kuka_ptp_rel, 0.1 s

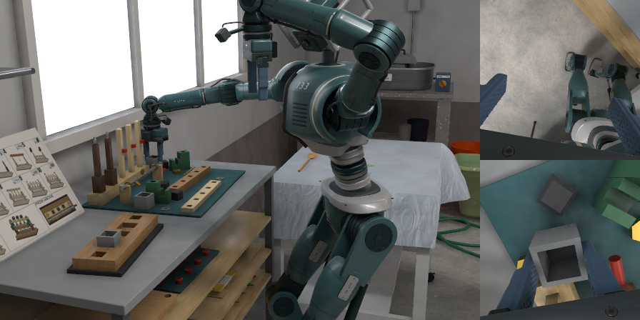R joints 77 54 -82 48 -94 83 116, 538 -521 58, 0 0 -100, -85 53 0, 45. L joints -5 124 44 110 -44 107 -137, 300 297 419, 0 0 -100, 0 -100 0, 110. Torso joints 410. Base. Camera 567 1598 613, -16 -95 -26, -98 17 -2

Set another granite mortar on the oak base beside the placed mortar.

R: PTP_REL {A1 2.69, A2 0.65, A3 -0.48, A4 1.04, A5 0.11, A6 2.39, A7 0.44}
R: GRIP(35.1)
L: PTP_REL {A1 -0.05, A2 -0.05, A3 -0.04, A4 0.15, A5 -0.07, A6 -0.12, A7 0.05}
SET_torso({t1 1.0})
